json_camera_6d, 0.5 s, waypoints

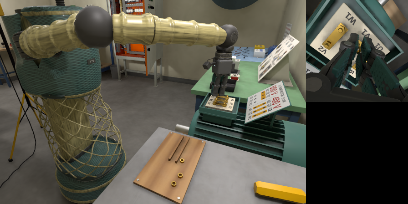R 288 -46 779, 2 90 44, 0 -44 90, 8. Base. Camera 420, -3 -90 -44
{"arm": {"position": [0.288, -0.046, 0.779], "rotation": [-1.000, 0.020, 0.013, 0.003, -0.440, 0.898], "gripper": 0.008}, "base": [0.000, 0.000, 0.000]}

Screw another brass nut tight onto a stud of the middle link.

{"arm": {"position": [0.288, -0.043, 0.780], "rotation": [-1.000, 0.019, 0.016, 0.006, -0.440, 0.898], "gripper": 0.000}, "base": [0.000, 0.000, 0.000]}
